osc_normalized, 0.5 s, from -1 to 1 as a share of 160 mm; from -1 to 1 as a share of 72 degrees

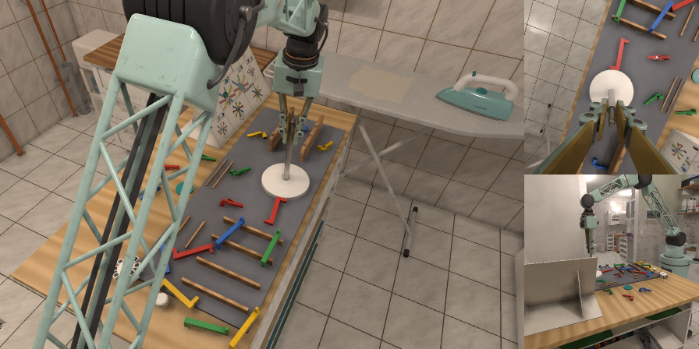R 894 -151 1052, 0 1 -100, -4 100 0, 17. Base. Camera 70 -247 1726, 68 15 -72, 24 -97 3

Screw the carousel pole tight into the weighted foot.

[0.000, 0.000, 0.000, 0.000, -0.001, 0.036, 0.69, 0.000, 0.000, 0.000]
